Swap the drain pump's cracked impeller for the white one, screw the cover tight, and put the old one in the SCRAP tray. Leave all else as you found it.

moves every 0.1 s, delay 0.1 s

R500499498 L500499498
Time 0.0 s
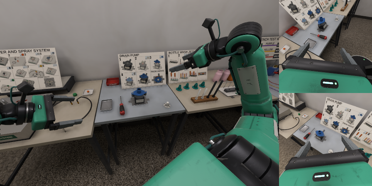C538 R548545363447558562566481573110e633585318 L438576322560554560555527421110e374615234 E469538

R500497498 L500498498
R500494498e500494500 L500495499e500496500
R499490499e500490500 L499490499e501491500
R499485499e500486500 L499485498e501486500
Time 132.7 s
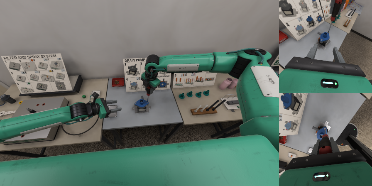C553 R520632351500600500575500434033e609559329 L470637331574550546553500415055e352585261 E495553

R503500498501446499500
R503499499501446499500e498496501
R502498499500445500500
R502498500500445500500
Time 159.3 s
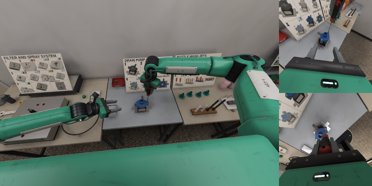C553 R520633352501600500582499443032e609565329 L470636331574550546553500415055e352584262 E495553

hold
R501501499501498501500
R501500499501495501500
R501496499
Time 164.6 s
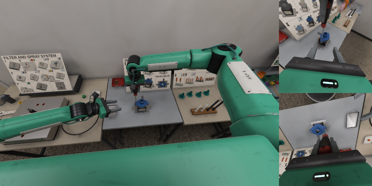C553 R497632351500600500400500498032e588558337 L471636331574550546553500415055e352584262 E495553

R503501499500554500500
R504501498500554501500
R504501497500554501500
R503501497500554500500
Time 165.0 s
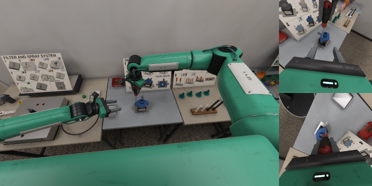C553 R498632351500600500431500572032e589560337 L471636331574550546553500415055e352584262 E495553

R502501497499553500500
R502501497499553500500
R502501496500554500500
R502501496500554500500
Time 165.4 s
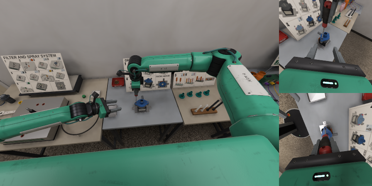C553 R499632350500600500505500600032e590562336 L471636331574550546553500415055e352584262 E495553

R501501497499554501500
R501501497499553501500e500505499
R500501497499553500500
R499501497499554500500
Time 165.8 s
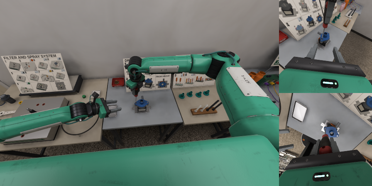C553 R498633350499600500576500565032e590566336 L470637331574550546553500415055e352585262 E495553

R499501497499554500500
R499501498499553500500
R499501498499553501500
R499501498500554501500e497506500
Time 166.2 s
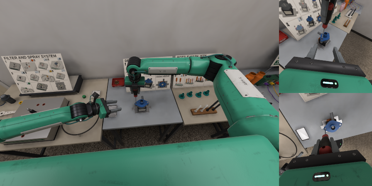C553 R497633349500600500599500488032e589569336 L471637331574550546553500415055e353585262 E495553

R499501499499554501500
R499501500499553501500
R500501500499553501500
R500501500499550501500
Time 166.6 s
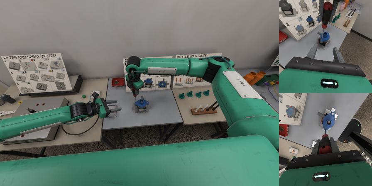C553 R497632350500600500559500419032e589571335 L471636331574550546553500415055e352584262 E495553

R500498499500531500500
R501495498500508500500
R501495498500487500500
R502497498500472500500
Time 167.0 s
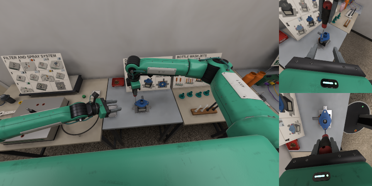C553 R497631350500600500529500404032e589573335 L471636331574550546553500415055e352584261 E495553

R502498498500459500500
R503499498500450500500
R503499498500446500500
R503499498501446500500e502490501
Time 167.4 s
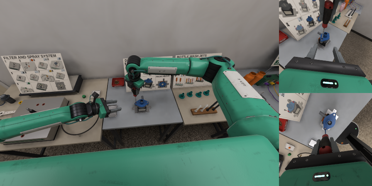C553 R497631349500600500582500442032e589571335 L471636331574550546553500415055e352584261 E495553

R503499498501446500500
R503498499501446500500
R503499499500446500500
R503499500500446500500
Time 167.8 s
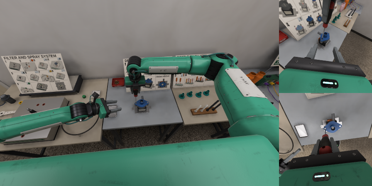C553 R498632349500600500598500521032e590567336 L471637331574550546553500415055e352585261 E495553

R503499500501445500500
R503498500501445500500
R502498501500446499500
R501499501500446499500
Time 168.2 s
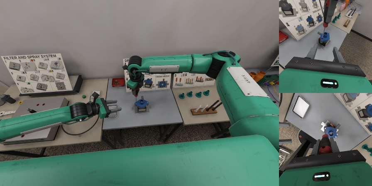C553 R499631350500600500550500587032e590565336 L471637331574550546553500415055e352585261 E495553

R501499501500446500500e499494501
R501499501500446500500
R501499501501446500500
R500499501501445500500
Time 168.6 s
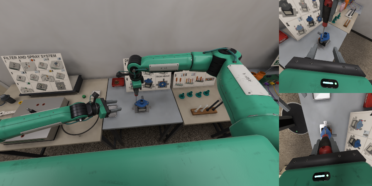C553 R499631350500600500470500595032e590562336 L471636331574550546553500415055e352584261 E495553

R500499501500445500500
R499499500500446500500
R499499500500446500500e497495501
R499498499501446499500
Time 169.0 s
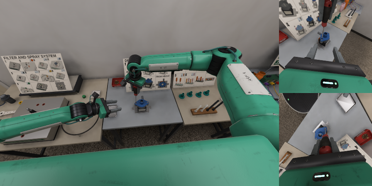C553 R498631351500600500409500541032e589561336 L471636331574550546553500415055e352585261 E495553

R499498498501446499500
R499499498500449500500
R500499499500468500500
hold
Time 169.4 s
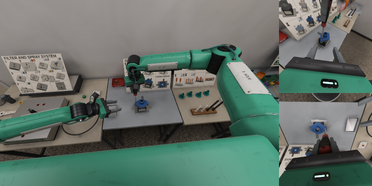C553 R497632351500600500406500467032e588559337 L471637331574550546553500415055e353585261 E495553

hold
R501499499500500500500
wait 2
R502502498
R502505499500501500500
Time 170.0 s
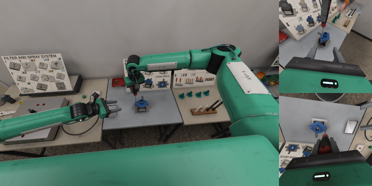C553 R497632351500600500407500463032e588559337 L471637331574550546553500415055e353585261 E495553

R502504499500507500500
R502501499500516500500
R503501499500531500500
R503501499500545501500
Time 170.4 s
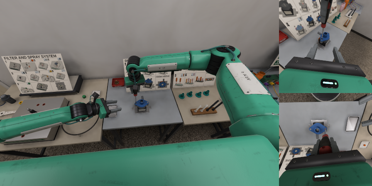C553 R497633351500600500402500480032e588560337 L471637331574550546553500415055e353585262 E495553

R504501499500551501500e503503499
R504501499500552500500e500501500
R503501498499552500500
R503501498500552500500
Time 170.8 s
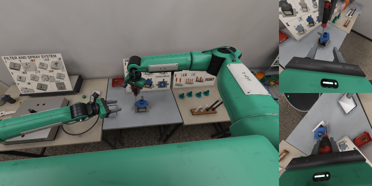C553 R498633351500600500416500554032e589561337 L471637331574550546553500415055e352584262 E495553

R503501497500552500500
R503501497499552500500
R502501497499552500500
R502501497499552500500
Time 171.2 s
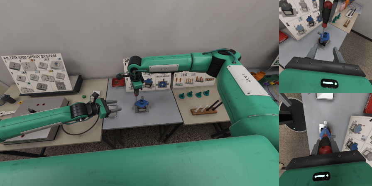C553 R499633351500600500478500598032e590563336 L471637331574550546553500415055e352585262 E495553

R502501497500552500500
R501501496500552500500
R501501497499552500500e498504500
R501501497499552500500
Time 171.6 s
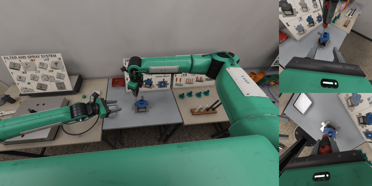C553 R498633350500600501554500584032e590566336 L471637331574550546553500415055e352585262 E495553

R500501497499552500500
R500501497499552500500
R500501498499552500500
R500501498499552500500
